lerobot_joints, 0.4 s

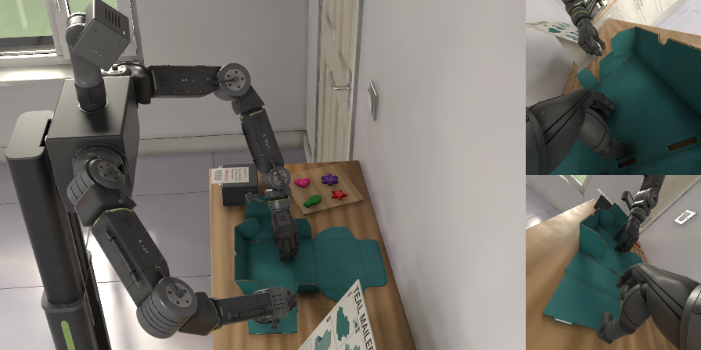R joints 50 57 -87 90 114 -31 -70, 451 -207 31, 5 10 -99, 29 95 11, 30, tips 13 10 91, 13 68 91, 5 37 62, -8 34 55, -18 33 50. L joints 85 18 -142 80 3 12 79, 478 49 14, 0 0 -100, -17 98 0, 59, tips 13 -4 104, 18 -77 105, 4 -73 104, -10 -75 102, -23 -76 91. Torso joints 889. Base. Camera 363 -1424 1397, 4 80 -60, 100 -6 -2
{"right_j1.pos": 50.2, "right_j2.pos": 57.4, "right_j3.pos": -86.8, "right_j4.pos": 90.3, "right_j5.pos": 113.9, "right_j6.pos": -30.8, "right_j7.pos": -70.1, "right_grip.pos": 37, "right_thumb_x.pos": 12.8, "right_thumb_y.pos": 10.0, "right_thumb_z.pos": 90.7, "right_index_x.pos": 12.9, "right_index_y.pos": 68.4, "right_index_z.pos": 91.1, "right_middle_x.pos": 5.1, "right_middle_y.pos": 36.6, "right_middle_z.pos": 62.3, "right_ring_x.pos": -8.2, "right_ring_y.pos": 34.2, "right_ring_z.pos": 55.3, "right_little_x.pos": -17.7, "right_little_y.pos": 33.1, "right_little_z.pos": 50.2, "left_j1.pos": 85.3, "left_j2.pos": 17.8, "left_j3.pos": -142.5, "left_j4.pos": 79.7, "left_j5.pos": 2.7, "left_j6.pos": 11.6, "left_j7.pos": 78.5, "left_grip.pos": 73, "left_thumb_x.pos": 13.1, "left_thumb_y.pos": -3.6, "left_thumb_z.pos": 103.8, "left_index_x.pos": 18.1, "left_index_y.pos": -77.1, "left_index_z.pos": 104.5, "left_middle_x.pos": 3.9, "left_middle_y.pos": -73.2, "left_middle_z.pos": 103.9, "left_ring_x.pos": -10.0, "left_ring_y.pos": -74.7, "left_ring_z.pos": 102.3, "left_little_x.pos": -23.3, "left_little_y.pos": -75.6, "left_little_z.pos": 91.5, "t1.pos": 889.5, "forward.pos": 0.0, "left.pos": 0.0, "turn_left.pos": 0.0}

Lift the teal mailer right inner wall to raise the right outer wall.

{"right_j1.pos": 46.4, "right_j2.pos": 56.8, "right_j3.pos": -84.0, "right_j4.pos": 85.0, "right_j5.pos": 118.6, "right_j6.pos": -34.3, "right_j7.pos": -78.2, "right_grip.pos": 37, "right_thumb_x.pos": 13.6, "right_thumb_y.pos": 10.3, "right_thumb_z.pos": 90.4, "right_index_x.pos": 12.4, "right_index_y.pos": 68.4, "right_index_z.pos": 91.1, "right_middle_x.pos": 5.1, "right_middle_y.pos": 36.6, "right_middle_z.pos": 62.9, "right_ring_x.pos": -8.2, "right_ring_y.pos": 34.2, "right_ring_z.pos": 54.8, "right_little_x.pos": -17.5, "right_little_y.pos": 33.1, "right_little_z.pos": 50.3, "left_j1.pos": 83.2, "left_j2.pos": 17.6, "left_j3.pos": -141.9, "left_j4.pos": 77.6, "left_j5.pos": 2.4, "left_j6.pos": 12.1, "left_j7.pos": 77.8, "left_grip.pos": 68, "left_thumb_x.pos": 12.9, "left_thumb_y.pos": -6.7, "left_thumb_z.pos": 104.9, "left_index_x.pos": 18.0, "left_index_y.pos": -73.4, "left_index_z.pos": 105.0, "left_middle_x.pos": 3.6, "left_middle_y.pos": -72.7, "left_middle_z.pos": 105.0, "left_ring_x.pos": -10.0, "left_ring_y.pos": -75.1, "left_ring_z.pos": 102.1, "left_little_x.pos": -23.0, "left_little_y.pos": -75.7, "left_little_z.pos": 91.1, "t1.pos": 888.4, "forward.pos": -0.1, "left.pos": 0.0, "turn_left.pos": 0.0}
